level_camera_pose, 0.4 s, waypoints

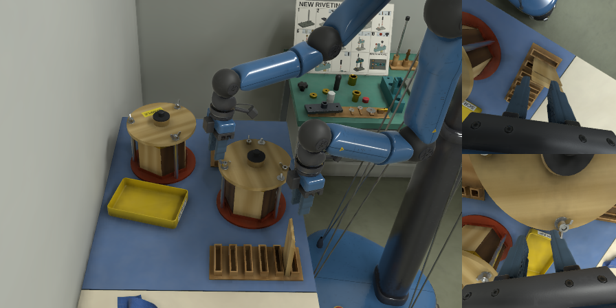R 7 946 1134, -8 100 -6, 38 -2 -92, 37. L 226 932 916, 0 100 0, 34 0 -94, 30. Base. Camera 1149, 3 64 76, 100 -5 0
R502737533492600494538498408037 L556733479500600500534500406030 B500500500

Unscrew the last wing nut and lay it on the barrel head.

R502736526492599494538498408037
